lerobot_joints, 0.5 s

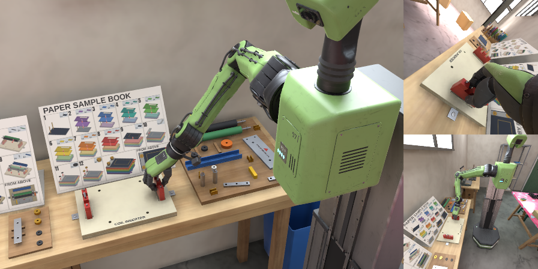R joints -49 70 103 -22 64, 302 -479 54, 0 -18 -98, 100 -1 1, 11, tips 14 35 124, 23 60 124, 6 60 125, -10 43 56. Torso joints 830. Base. Camera 527 616 1052, -27 -77 -58, -94 33 -1
{"j1.pos": -49.0, "j2.pos": 69.9, "j3.pos": 102.9, "j4.pos": -22.1, "j5.pos": 63.6, "grip.pos": 11, "thumb_x.pos": 13.9, "thumb_y.pos": 34.6, "thumb_z.pos": 124.2, "index_x.pos": 23.2, "index_y.pos": 60.1, "index_z.pos": 124.1, "middle_x.pos": 5.9, "middle_y.pos": 60.1, "middle_z.pos": 124.8, "ring_x.pos": -9.9, "ring_y.pos": 43.0, "ring_z.pos": 55.9, "t1.pos": 830.0, "forward.pos": 0.0, "left.pos": 0.0, "turn_left.pos": 0.0}

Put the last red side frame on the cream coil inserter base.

{"j1.pos": -47.3, "j2.pos": 67.5, "j3.pos": 103.8, "j4.pos": -26.0, "j5.pos": 63.2, "grip.pos": 0, "thumb_x.pos": 17.1, "thumb_y.pos": 56.4, "thumb_z.pos": 116.0, "index_x.pos": 22.0, "index_y.pos": 49.0, "index_z.pos": 120.6, "middle_x.pos": 5.9, "middle_y.pos": 48.4, "middle_z.pos": 120.2, "ring_x.pos": -9.8, "ring_y.pos": 43.0, "ring_z.pos": 55.8, "t1.pos": 830.0, "forward.pos": 0.0, "left.pos": 0.0, "turn_left.pos": 0.0}
